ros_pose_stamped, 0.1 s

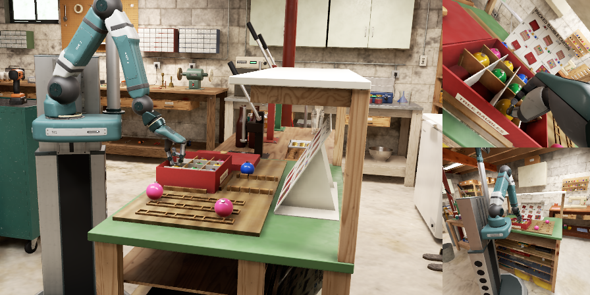R 224 394 922, 1 3 -100, 42 91 3, 1, tips 15 34 125, 16 57 126, 7 44 67. Base. Camera 1797 217 1308, -96 21 -20, 21 98 3
pose: {position: {x: 0.2243, y: 0.3940, z: 0.9218}, orientation: {x: 0.213, y: 0.977, z: 0.016, w: 0.004}}
gripper: {position: 0.0012}
thumb: {thumb_x: 0.0145, thumb_y: 0.0344, thumb_z: 0.1245}
index: {index_x: 0.0158, index_y: 0.0575, index_z: 0.1257}
middle: {middle_x: 0.0066, middle_y: 0.0436, middle_z: 0.0672}
base: {forward: 0.0000, left: 0.0000, turn_left: 0.000}

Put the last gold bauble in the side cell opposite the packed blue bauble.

pose: {position: {x: 0.2240, y: 0.3943, z: 0.9220}, orientation: {x: 0.213, y: 0.977, z: 0.015, w: 0.004}}
gripper: {position: 0.0000}
thumb: {thumb_x: 0.0149, thumb_y: 0.0384, thumb_z: 0.1236}
index: {index_x: 0.0171, index_y: 0.0529, index_z: 0.1244}
middle: {middle_x: 0.0065, middle_y: 0.0437, middle_z: 0.0672}
